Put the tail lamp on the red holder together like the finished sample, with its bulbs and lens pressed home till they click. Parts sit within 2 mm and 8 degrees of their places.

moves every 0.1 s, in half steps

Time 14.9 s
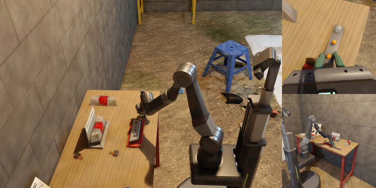C538 R484820608485587546595500532034e543702545

hold
R501498498500500500475
hold
hold
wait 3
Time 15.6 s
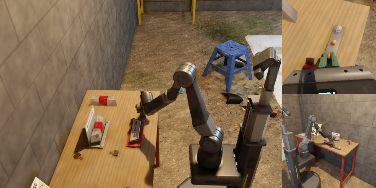C538 R484820608485587546595500532014e543702545

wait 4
R503494499
R503488499
R501478498500498500500
R498466493500494500500
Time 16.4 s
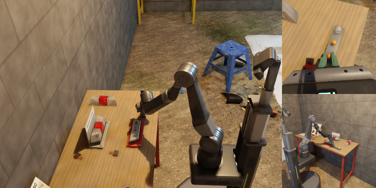C538 R484818608484587546595500532014e545701544

R493454470500472500500
R484448445500450500500
R480456424500434500500
R478468417500424500500
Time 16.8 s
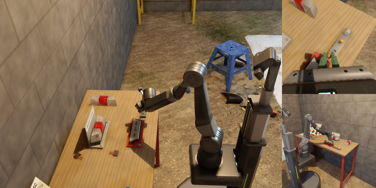C538 R481808598471587539579500561014e555697537

R477476413500422500500
R476480411498422499500
R479484407498420499500
R479488407498420499500
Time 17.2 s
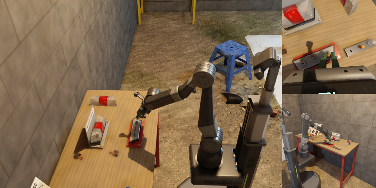C538 R476804579454587516532499595014e564695532

R480492410498424499500
R482496412498428499500
R484502417498438499500
R488508427498450499500
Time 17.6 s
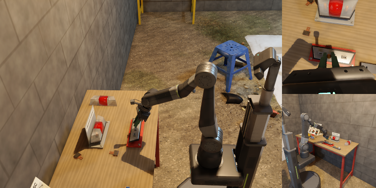C538 R472803560452588491481499598014e565695531

R492516445498470499500
R494522467
R497520484
R502512494
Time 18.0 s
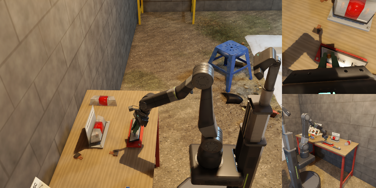C538 R470807552454588485468500595014e562695531

R503504499
hold
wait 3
R501502503
R499508502
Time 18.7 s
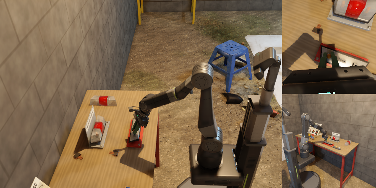C538 R470808552454588485468500595014e561695531

R499510502
R500512500
R503512499
R503512499
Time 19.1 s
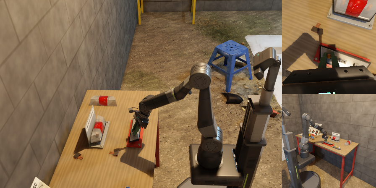C538 R470810552454588485468500595014e559696532

R500512500
R500510500
R502508501
hold
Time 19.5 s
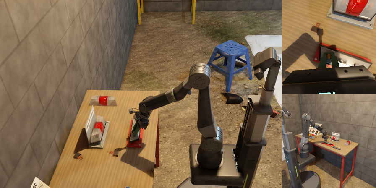C538 R470811552454587484468500595014e558696532

hold
R502504501
R502498501
hold
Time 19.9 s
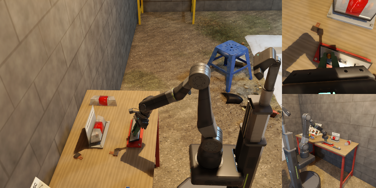C538 R470811552454588484468500595014e558696532

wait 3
R502500501
hold
hold
R502500501500500500525
hold
hold
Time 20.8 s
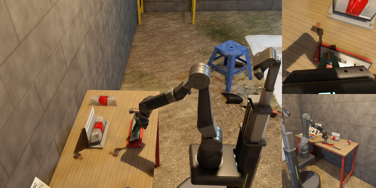C538 R470811552454587484468500595015e558696532

hold
hold
hold
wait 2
R502490501
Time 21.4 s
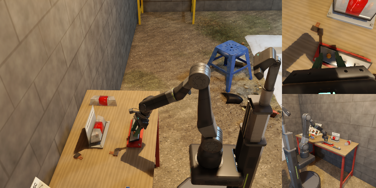C538 R470812553454587484468500595039e558696532

R506480502
R513468506
R517460518500504500500
R518466554500526500500
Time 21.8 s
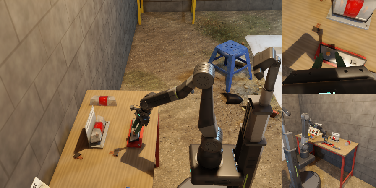C538 R472805554454587485469500595039e564695531

R521480593500550500500
R521492612500568500500
R519500617502578501500
R519504617502582501500
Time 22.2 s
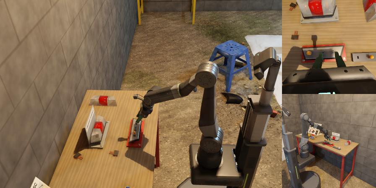C538 R477803577452587507515500599039e566694533

R520508615502584501500
R520510615502584501500
R522514614502584501500
R524516615502584501500
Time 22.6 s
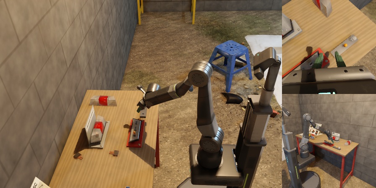C538 R481805602465588533569501572039e558696538

R522518614502582501500
R523522612502574501500
R521528605503562499500
R514538580503538499500
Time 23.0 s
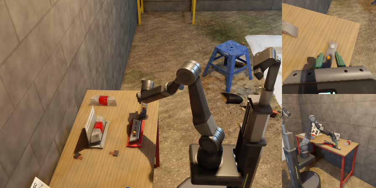C538 R486810625487588547597500526039e546702549

R505542550
R503538524
R501528509502500501500
R501518504
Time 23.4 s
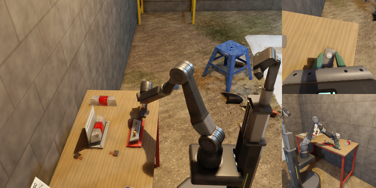C538 R486818633490587548598500520039e540706556

R499512502
hold
hold
hold
hold
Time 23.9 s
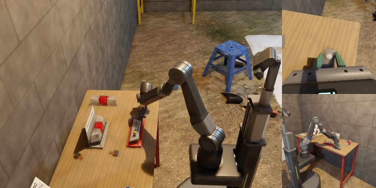C538 R486820633490587548598500520039e539707557

R503498499
hold
hold
hold
R501498498500500500474
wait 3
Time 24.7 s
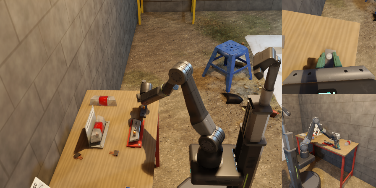C538 R486820633490587548598500520019e539707557

hold
hold
R503498499500500500492
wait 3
R501494498
R501488496
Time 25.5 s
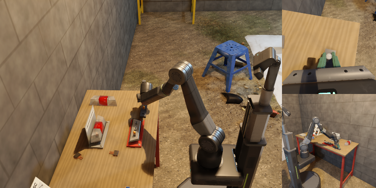C538 R486819633490587548598500520018e539707557

R500476494
R499466485500494500500
R491460455500474500500
R483460423500450500500
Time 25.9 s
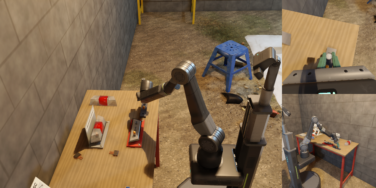C538 R485813629486587547596500528018e544703552

R476464404500434500500
R475470400500424500500
R476476396498420499500
R475480393497420501500
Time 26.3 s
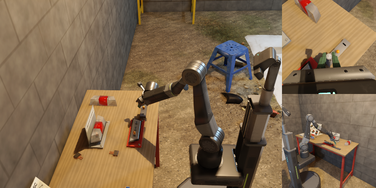C538 R480806608464587534568499574018e555698541

R476482392497420501500
R476484392498420499500
R478488392498420499500
R480492397498424499500
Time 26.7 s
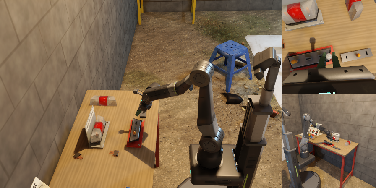C538 R475803585452587508516499599018e562695536

R484496405498438499500
R485502415498452499500
R488512438498472499500
R494520460
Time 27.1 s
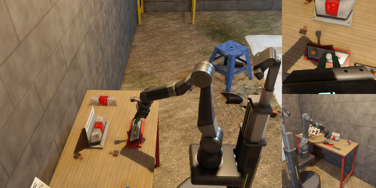C538 R472804568452587491480500598018e562695534

R498518480
R500510494
hold
hold
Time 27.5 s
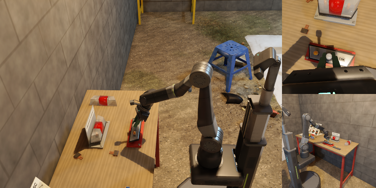C538 R471807565452587490480500598018e560696534

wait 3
R503504499501500503500
R502508501
R500510500
R500512500
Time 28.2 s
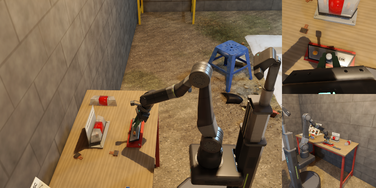C538 R471808566452587490480499598018e560696534

R501512498
R503512499
R503512499
R502510501
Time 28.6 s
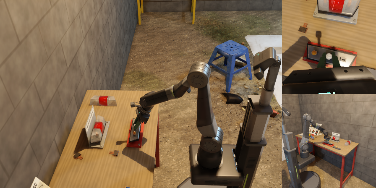C538 R471811565451587490480499598018e558696535

R502510501
hold
hold
R500504500
R500500500
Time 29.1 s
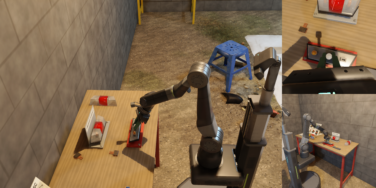C538 R471811565451587490480499598018e558696535

R502498501
hold
R502500501
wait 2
R502500501500500500521
hold
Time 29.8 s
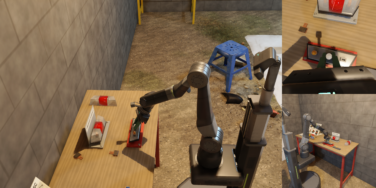C538 R471811565451587490479500598018e558696535

hold
hold
R500500500
hold
hold
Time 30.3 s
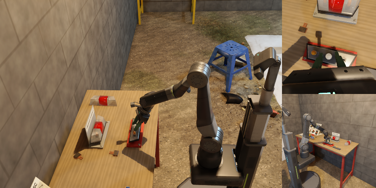C538 R471811566451587490480500598039e558696535

hold
R504492499
R508482502
R515466507
R519456519500508500500
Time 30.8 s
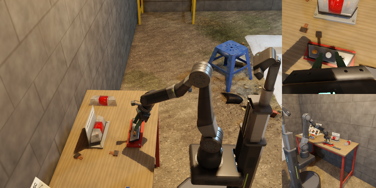C538 R472807566451587490479500598039e561695534

R525466554500534500500
R526484590500560500500
R526500609500576500500
R527510613500584500500
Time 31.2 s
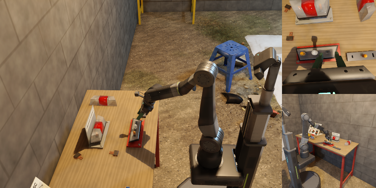C538 R478803583451587509518500598039e565695534

R527516613500586500500
R527522612502586501500
R526528609502584501500
R522534602502576501500
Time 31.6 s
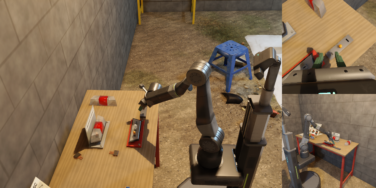C538 R484807607466587535572501569039e557697540

R514544580502550501500
R504548552502522501500
R500542527
R498530512
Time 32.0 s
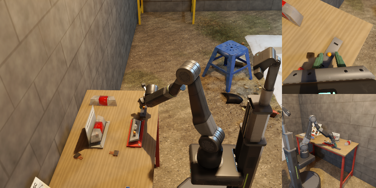C538 R485817620475587542586501551039e547702549

R499520504
R499512502
R500504500
hold
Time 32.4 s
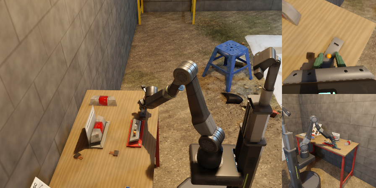C538 R485820621475587542586501551039e544703551

hold
hold
hold
R503498499500500500470
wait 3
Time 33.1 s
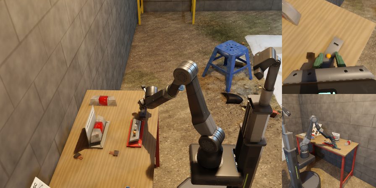C538 R485820621475587542586500551038e544703551

hold
R501500498
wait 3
R501498498500500500490
hold
hold
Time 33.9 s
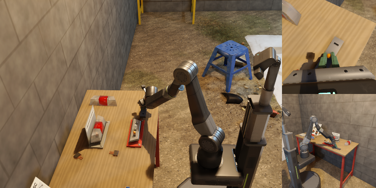C538 R485820621475587542586500551014e544703551

hold
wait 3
R503494499
R501488498
R499476496500498500500
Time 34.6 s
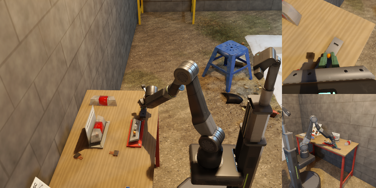C538 R485819620475587542586500551014e545703551

R499466491500492500500
R493462475500474500500
R486464458500452500500
R483468448500438500500
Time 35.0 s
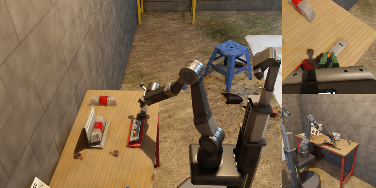C538 R483811614465587535571500571014e551699546

R482474446500434500500
R481478441500430500500
R480480437498426499500
R479480433498424499500
